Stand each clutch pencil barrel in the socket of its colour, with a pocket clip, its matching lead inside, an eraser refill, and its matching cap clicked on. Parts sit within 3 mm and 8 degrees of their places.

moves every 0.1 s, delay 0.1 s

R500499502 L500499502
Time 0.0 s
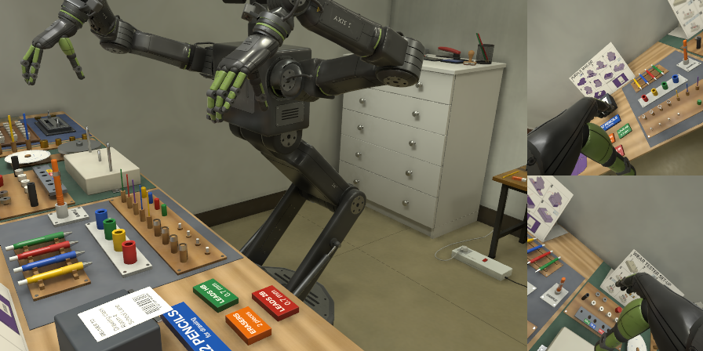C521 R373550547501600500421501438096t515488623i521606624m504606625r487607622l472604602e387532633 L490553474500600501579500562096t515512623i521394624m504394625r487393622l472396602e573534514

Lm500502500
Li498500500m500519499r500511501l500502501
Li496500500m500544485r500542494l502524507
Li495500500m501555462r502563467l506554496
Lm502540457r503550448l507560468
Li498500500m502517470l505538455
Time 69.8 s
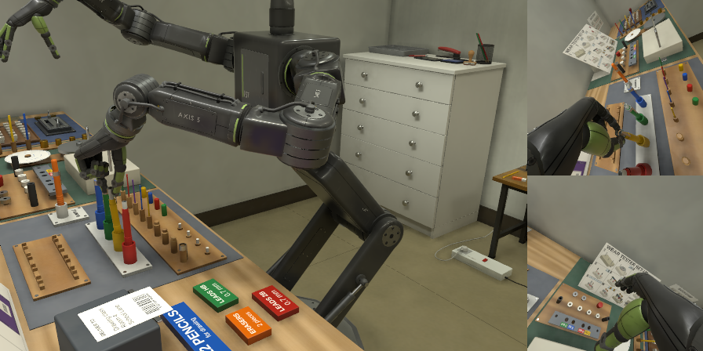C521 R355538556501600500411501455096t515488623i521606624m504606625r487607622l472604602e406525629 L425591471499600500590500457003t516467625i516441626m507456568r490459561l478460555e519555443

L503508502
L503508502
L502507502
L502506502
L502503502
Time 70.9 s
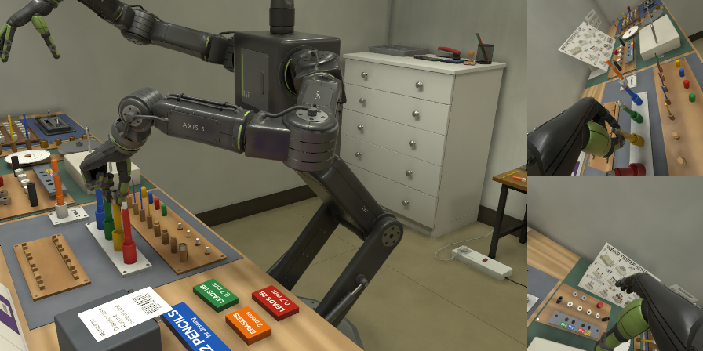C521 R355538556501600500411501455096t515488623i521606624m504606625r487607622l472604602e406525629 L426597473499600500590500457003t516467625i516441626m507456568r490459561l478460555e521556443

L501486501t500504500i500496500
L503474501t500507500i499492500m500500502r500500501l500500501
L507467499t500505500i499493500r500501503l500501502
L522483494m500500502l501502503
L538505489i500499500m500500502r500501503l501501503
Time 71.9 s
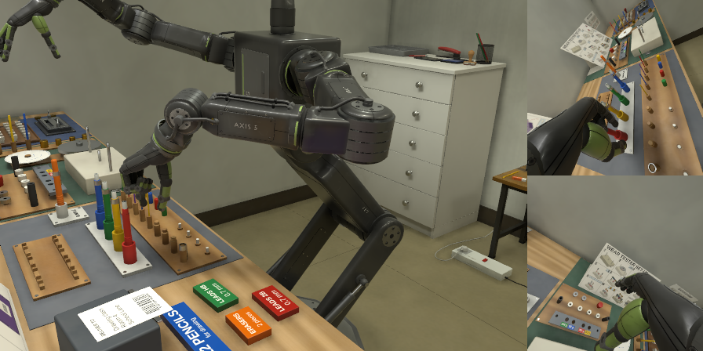C521 R355538556501600500411501455096t515488623i521606624m504606625r487607622l472604602e406525629 L449598466499600500590501457015t515474625i515433626m506456573r490460565l479461559e545552442

L528529492
L516523496
L505517499
L500508500
L500502501
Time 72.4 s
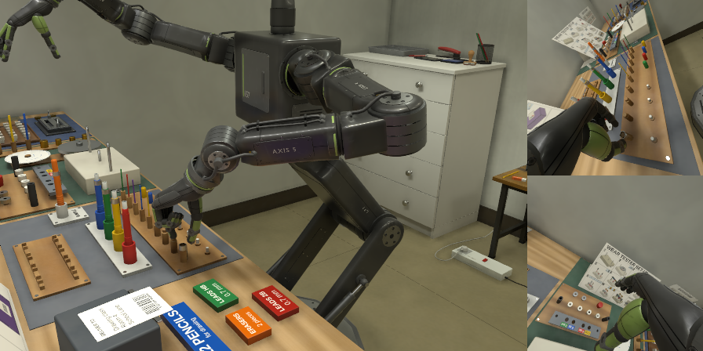C521 R355538556501600500411501455096t515488623i521606624m504606625r487607622l472604602e406525628 L461613462499600500590501457014t516473625i515433626m506456574r490460566l479461559e556550445

hold
hold
hold
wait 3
L500498501
L499498502
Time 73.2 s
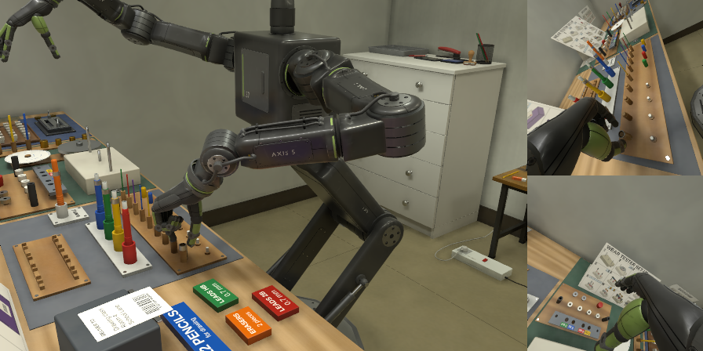C521 R355538556501600500411501455096t515488623i521606624m504606625r487607622l472604602e406525628 L461613462499600500590501457014t516473625i515433626m506456574r490460566l479461559e556550445

hold
hold
hold
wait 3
L501503501t499493500i500506500
L501507500
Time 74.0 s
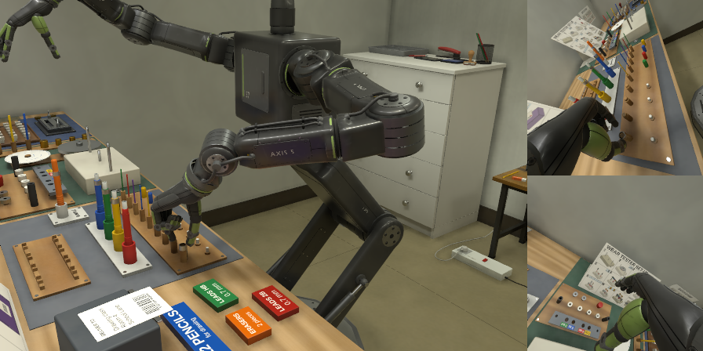C521 R355538556501600500411501455096t515488623i521606624m504606625r487607622l472604602e406525628 L461613462499600500590501457013t516473625i515433626m506456574r490460566l479461559e556551445

L501509500t500493499i500507499
L501508501t500493499i500507499
Lt500498499
Lt500497499i500501499
Lt502495498i501503498m500500498r500500498l500500498
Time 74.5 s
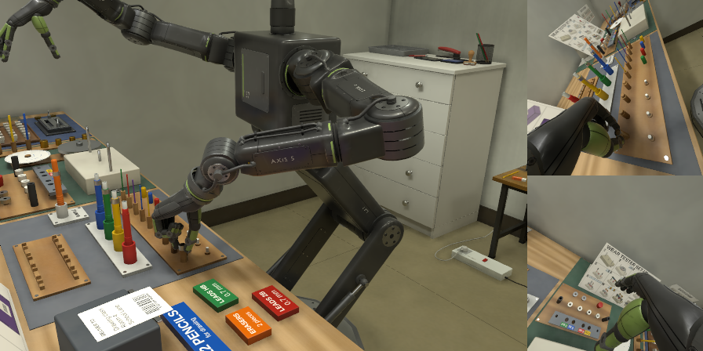C521 R355538556501600500411501455096t515488623i521606624m504606625r487607622l472604602e406525628 L461617462499600500590501457004t514467625i516440626m506456574r490460566l479461559e556552445

L501500501m500500497r500500497
Ll501500497
L501498501i500503500m500500497r500500498l501499498
L501493502
L500485502m500500497r500499498l500499499
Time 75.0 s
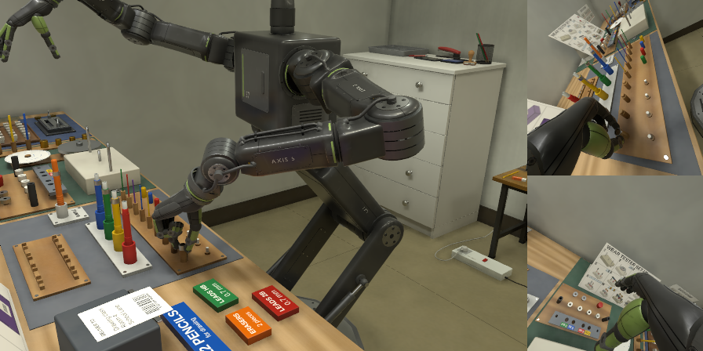C521 R355538556501600500411501455096t515488623i521606624m504606625r487607622l472604602e406525628 L461617462499600500590501457003t515466624i516440625m506456571r490460562l479460556e556551445

L500473501
L499463501
L489458501
L476457500e476500493
L464462500e461504492
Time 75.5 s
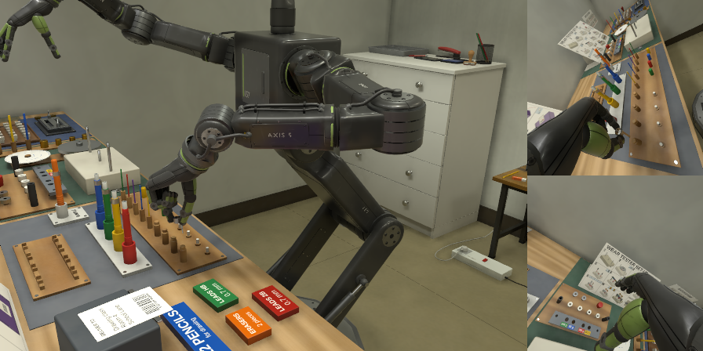C521 R356538556501600500411501455096t515488623i521606624m504606625r487607622l472604602e406525628 L458600462499600500590501457003t516466624i516440626m506456569r490459561l479460555e556549445

L457469500e452507493
L456478500t500496499i501504498e451507496
L461484500e456505499
L475495501e474502500
L490505501
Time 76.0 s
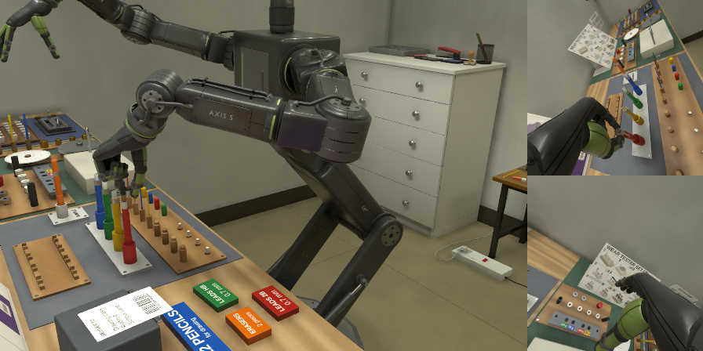C521 R355538556501600500411501455096t515488623i521606624m504606625r487607622l472604602e406524629 L436588461500600500590500457003t515466624i516440625m506456569r490459561l479460555e533552441

L499506500
hold
hold
hold
hold
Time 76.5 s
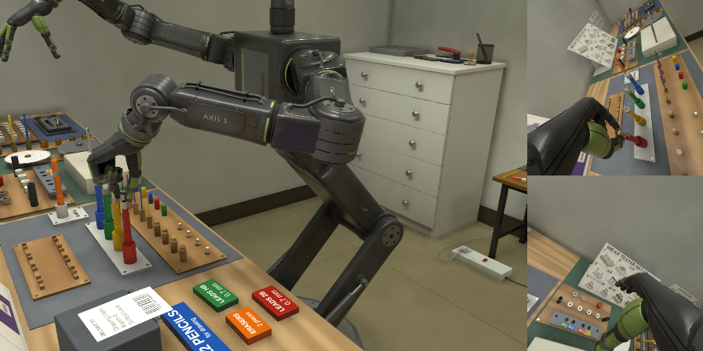C521 R355538556501600500411501455096t515488623i521606624m504606625r487607622l472604602e406524629 L435590461499600500590500457003t515466624i516440625m506456569r490459561l479460555e530552441

hold
hold
L501501500
L501503500
L501506500
L500507500
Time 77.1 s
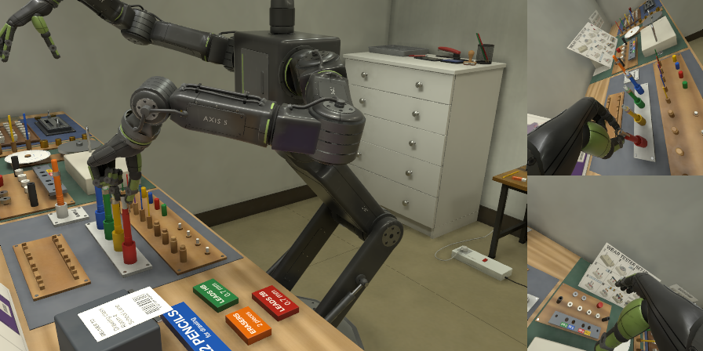C521 R355538556501600500411501455096t515488623i521606624m504606625r487607622l472604602e406525629 L435591460499600500590500457003t515466624i516440625m506456569r490459561l479460555e530553441

L500509500
L500510501
L500510501
L500508500
hold
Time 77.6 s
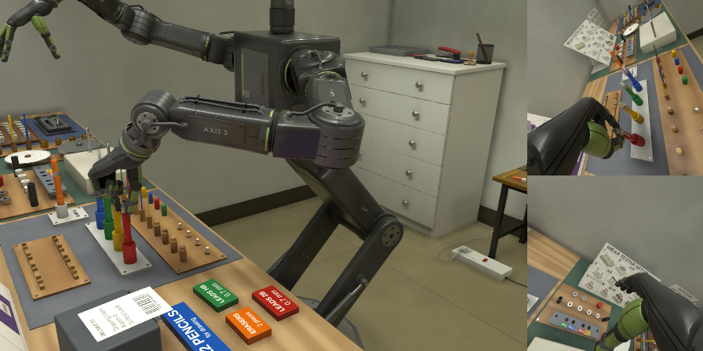C521 R355538556501600500411501455096t515488623i521606624m504606625r487607622l472604602e406525629 L434597460500600500590500457003t515466624i516440625m506456569r490459561l479460555e531555442

L501500501
hold
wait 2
Lt500498500i500502500
L501497501t500501500i500501500
L501493501t500502500i500498500
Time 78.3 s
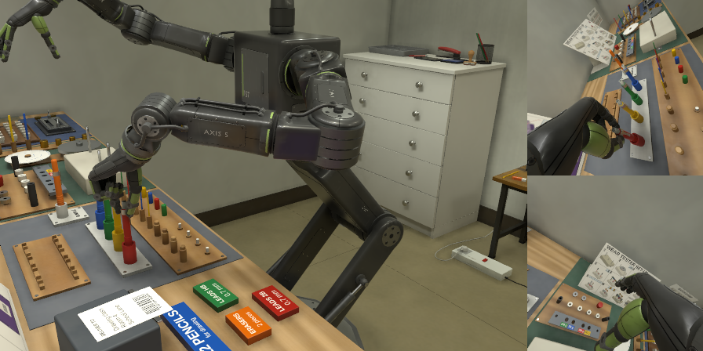C521 R355538556501600500411501455096t515488623i521606624m504606625r487607622l472604602e406525629 L435597460499600500590500457003t515466624i516440625m506456569r490459561l479460555e531555442

L500487501t500503500i500496500
L500477501
L501470501t500503500m500500501r500500501l500500501
L501475501i499499500m500500502r500500502l500500502
L501485501t500502500i499499500m500500502
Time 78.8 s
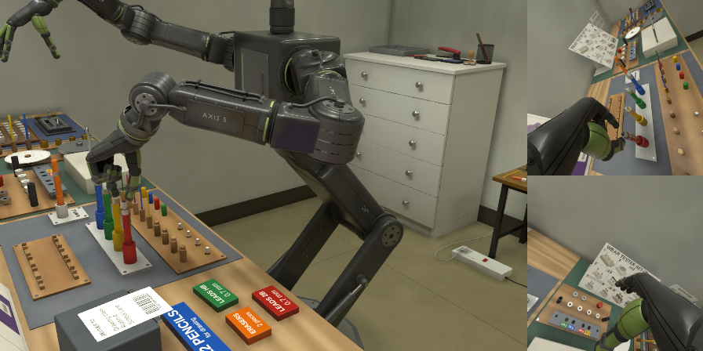C521 R355538556501600500411501455096t515488623i521606624m504606625r487607622l472604602e406525629 L434587460499600500590501457009t515470624i516436625m506456569r491459562l479460556e530553441

L501493501i499499500m500500502r500500502l500500502
Lt500501500i500499500m500500502r499500502
Li500499500m500500502
Lm500500502r500500502l500501501
Lm500500502
Lr500501501
Lm500500501l501500501
Lt500505501i499494501
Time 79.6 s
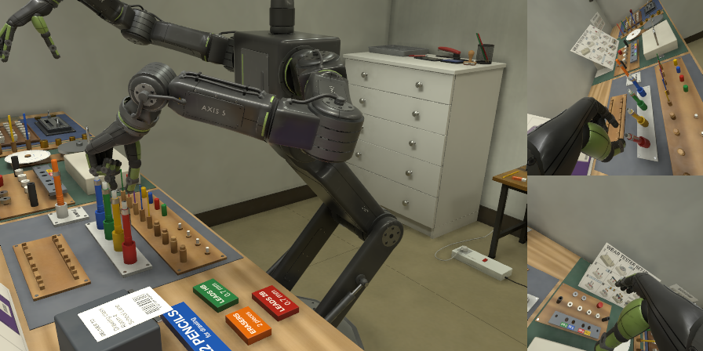C521 R355538556501600500411501455096t515488623i521606624m504606625r487607622l472604602e406525629 L435585460499600500590500457012t515472624i515434625m506456574r490460566l478461559e529552441

Lt500517502i499481502
Lt500530501i499470501
Lt500533498i500470498
Lt500524497i501480496
hold
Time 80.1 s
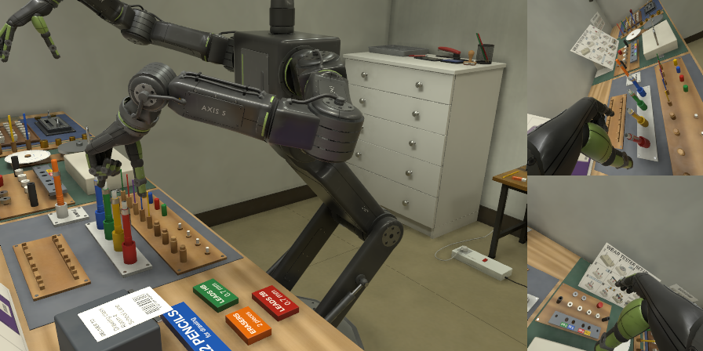C521 R355538556501600500411501455096t515488623i521606624m504606625r487607622l472604602e406525629 L435585460499600500590500457061t515505625i514401626m506456574r490460566l479461560e529552441

hold
hold
hold
L499498507t500496501i500502501
L496498514t501485501i500512501
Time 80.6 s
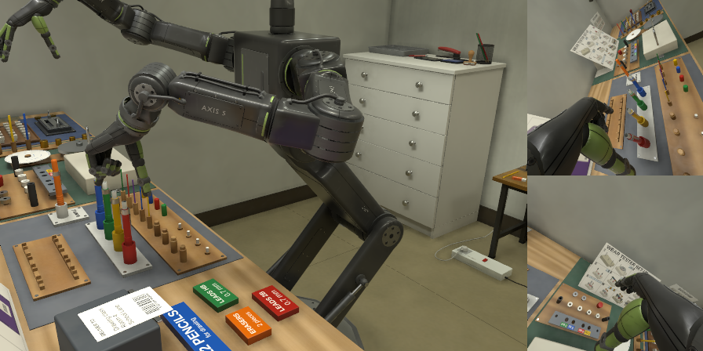C521 R355538556501600500411501455096t515488623i521606624m504606625r487607622l472604602e406525629 L435585460499600500590500457070t515512623i515397625m506456574r490460566l479461560e529552441

L492500526t501484500
L488503538t500488496i500511496
L486507546501500501500t500490490i500509488e478503503
L485508550501500502500t500489484i501511483
L485509551501500502500t501490486i501510486
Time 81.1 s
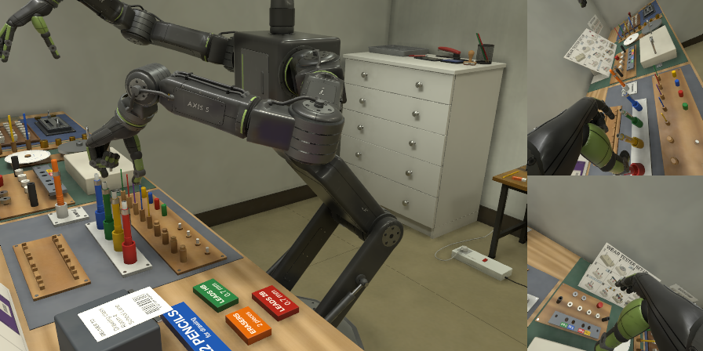C521 R355538556501600500411501455096t515488623i521606624m504606625r487607622l472604602e406525629 L428587478499600501590501457039t516490618i515417618m506456574r490460566l479461560e522553442

L485510552501500502500t501488492i501510494
L485510550t501490497i501510498
L485510551501500501500t500496499i500505500
L485510551501500502500i501505500
L485510551t500501500e463507519
